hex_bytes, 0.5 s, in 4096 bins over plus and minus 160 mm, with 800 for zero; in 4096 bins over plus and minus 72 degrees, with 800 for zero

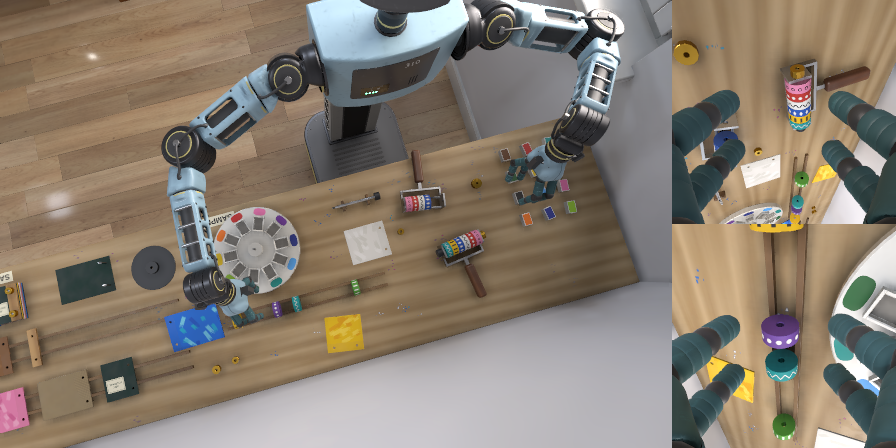R -219 1052 -84, 26 93 -26, -24 32 91, 54, tips 19 -35 131, 19 35 132, -19 35 131, -19 -36 131. L 472 963 210, -16 91 -39, 26 -35 -90, 54, tips 19 35 131, 19 -35 131, -19 -35 131, -19 35 131. Base. Camera 1164, 0 99 12, 100 0 0

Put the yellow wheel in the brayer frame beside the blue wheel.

A557F09198087FF8008618008008008008008008008008008008008007FC802801800800800834800800800800800800800800800800800800800800800
